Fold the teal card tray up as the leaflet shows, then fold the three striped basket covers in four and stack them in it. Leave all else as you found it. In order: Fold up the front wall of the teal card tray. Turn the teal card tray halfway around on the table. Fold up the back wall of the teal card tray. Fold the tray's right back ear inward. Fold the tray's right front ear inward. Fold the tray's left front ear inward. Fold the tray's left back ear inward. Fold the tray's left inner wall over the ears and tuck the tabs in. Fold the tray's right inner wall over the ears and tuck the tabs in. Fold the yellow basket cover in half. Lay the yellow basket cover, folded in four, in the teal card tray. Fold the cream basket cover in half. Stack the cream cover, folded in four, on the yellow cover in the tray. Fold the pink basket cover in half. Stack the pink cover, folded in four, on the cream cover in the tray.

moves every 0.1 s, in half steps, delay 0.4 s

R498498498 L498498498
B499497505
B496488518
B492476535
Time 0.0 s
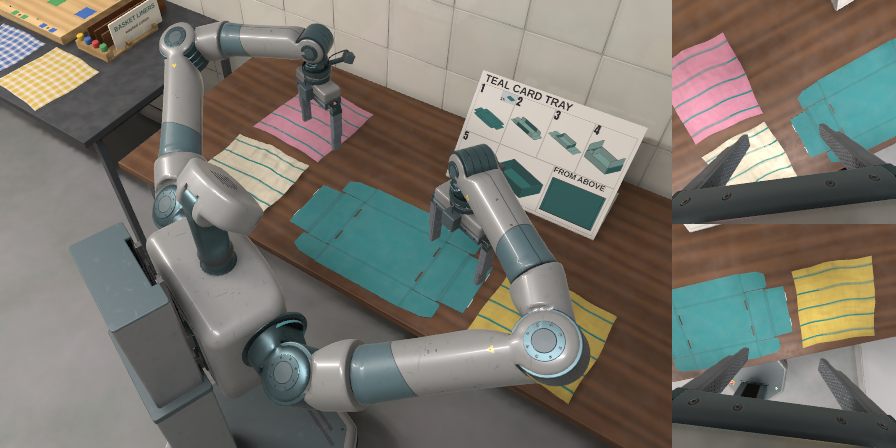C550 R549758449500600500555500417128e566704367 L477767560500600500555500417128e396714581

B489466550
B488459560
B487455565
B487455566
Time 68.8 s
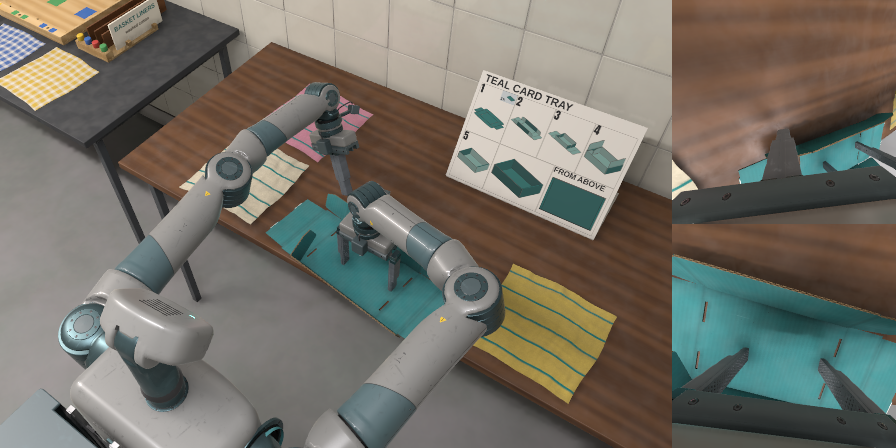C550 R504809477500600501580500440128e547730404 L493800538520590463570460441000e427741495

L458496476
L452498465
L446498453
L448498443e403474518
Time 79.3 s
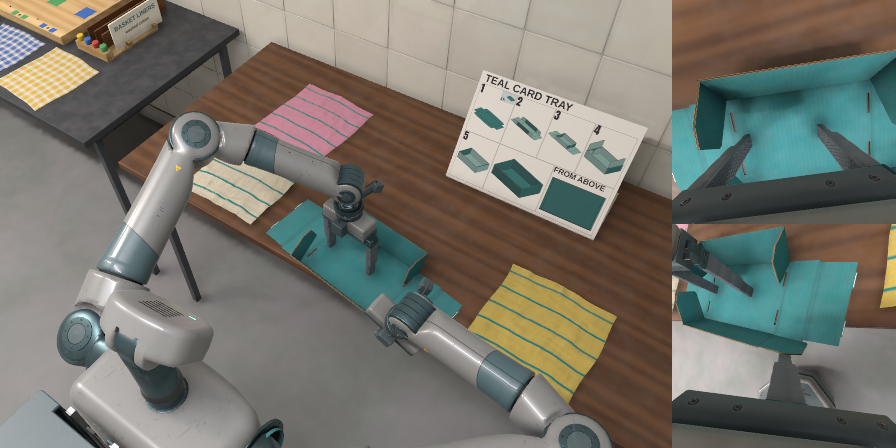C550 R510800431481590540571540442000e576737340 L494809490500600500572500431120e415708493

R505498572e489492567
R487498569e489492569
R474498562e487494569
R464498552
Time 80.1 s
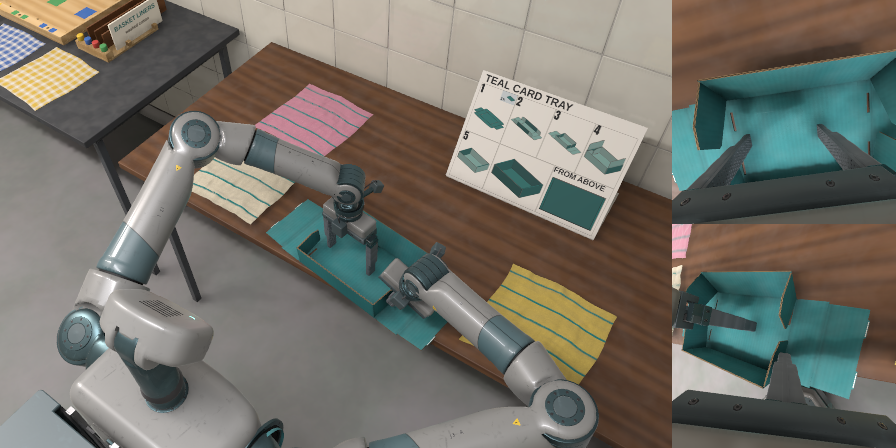C550 R516800453481590539571540442000e574737353 L494809490500600500572500431120e415708493

R444498504
R446498496
R447498490
R463500491
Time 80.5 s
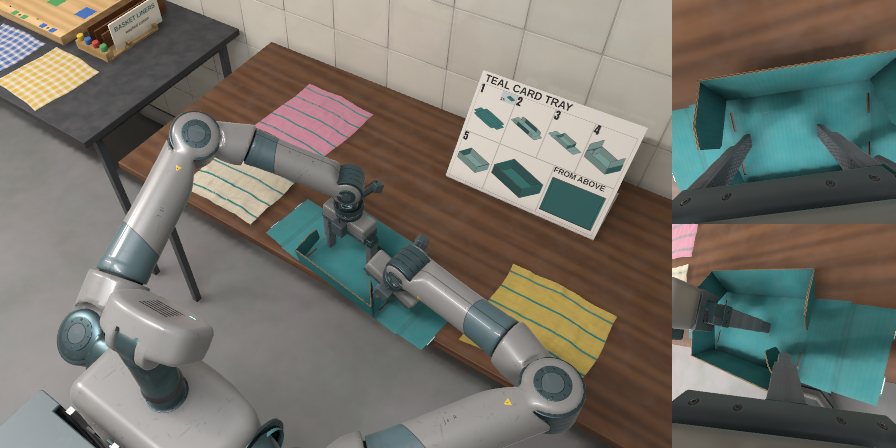C550 R508800458481590539571540442000e572736363 L494809490500600500572500431120e415708493

hold
hold
hold
hold
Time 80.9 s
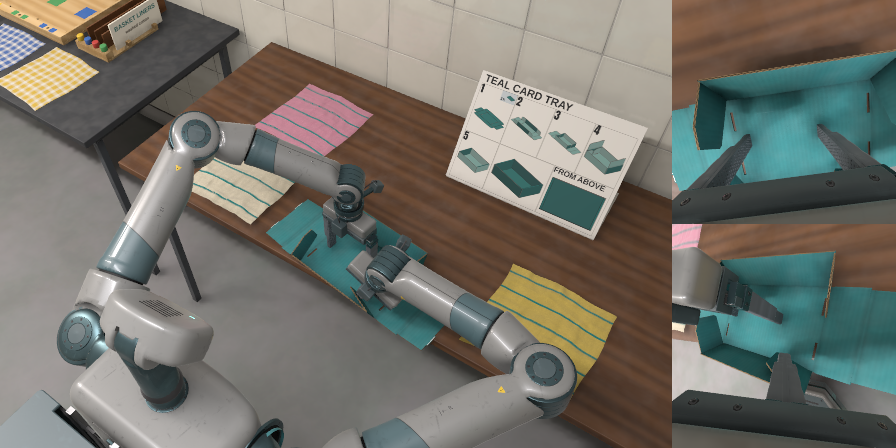C550 R499800457482590539571540442000e570735369 L494809490500600500572500431120e415708493

hold
R521500506e504498489
R545500510
R566498508
R574500498
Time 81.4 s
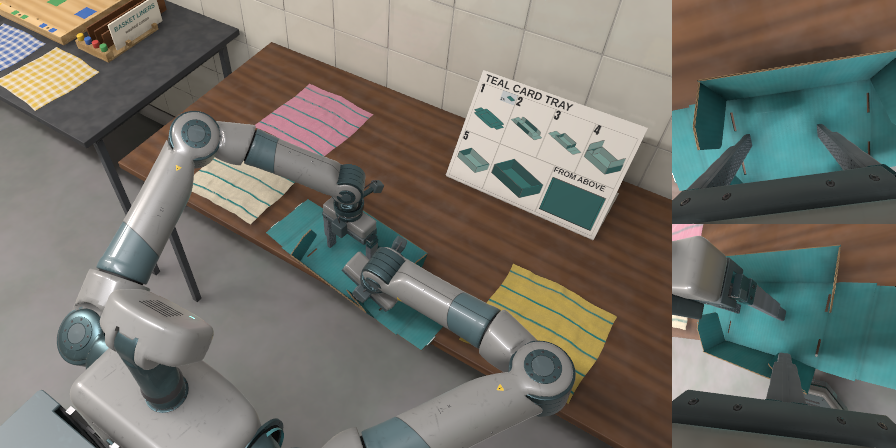C550 R498800457481590539571540442000e569735370 L494809490500600500572500431120e415708493

R571500477502500502500
R565500455501498506500
R555500435502498513500
R547500421503498519500e523528378
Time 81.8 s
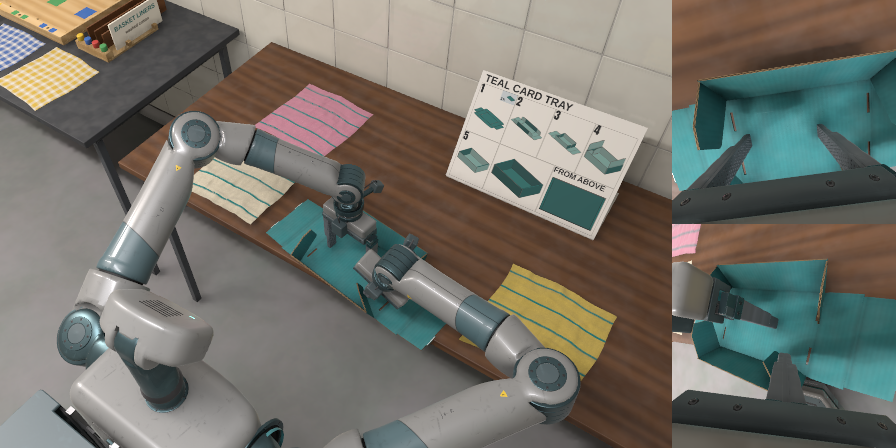C550 R505800458481590539571540442000e570735367 L494809490500600500572500431120e415708493

R546502417504498523500e516528371
R550504418505498527500
R553506422507498528500
R554508427507498528500
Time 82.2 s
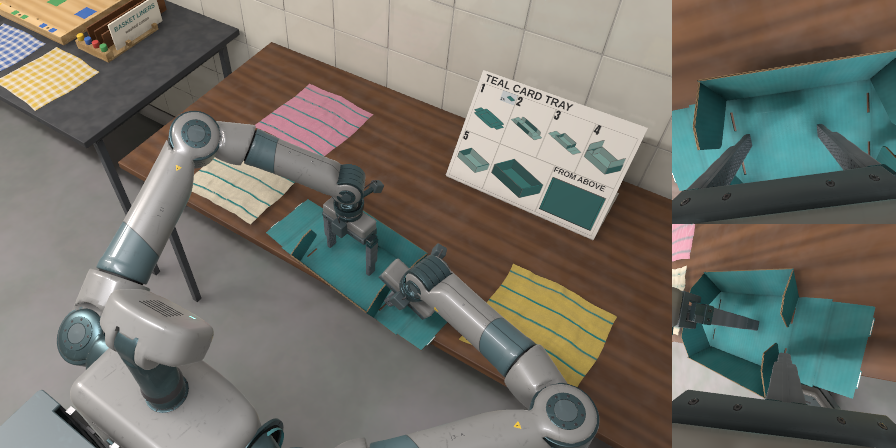C550 R516800452478589540570543443000e574739353 L494809490500600500572500431120e415708493

R552512430507498526500
R549520434510500524500
R541532447510500520500
R530544459511500516500
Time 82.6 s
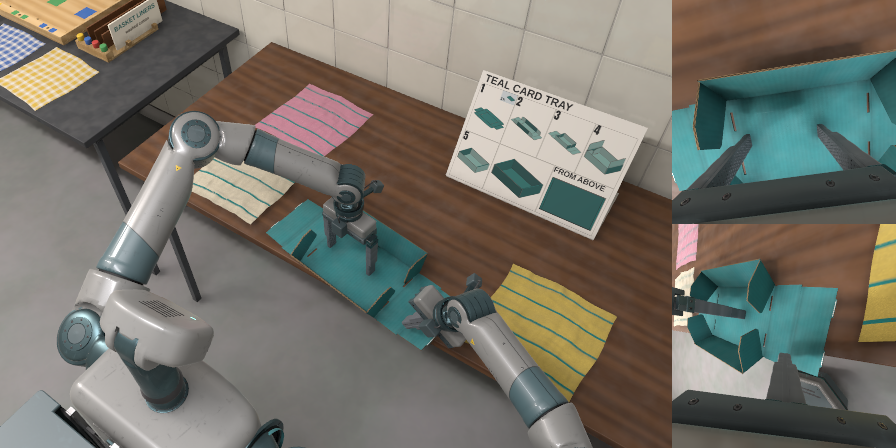C550 R526801436462582543562557445000e577744329 L494809490500600500572500431120e415708493

R516556479
R504560491503500505500
R498544500
hold
